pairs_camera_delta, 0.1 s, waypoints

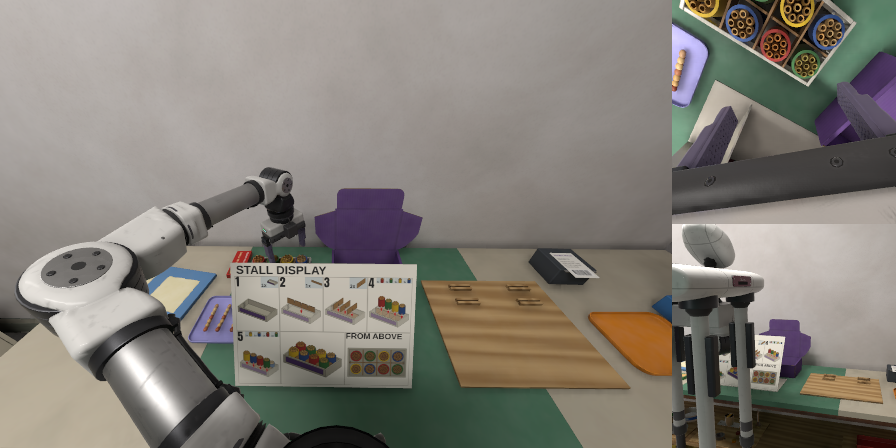R -146 80 677, 0 81 58, 70 -42 58, 100. Base. Camera 1482, 0 -81 -58

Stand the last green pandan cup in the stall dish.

done
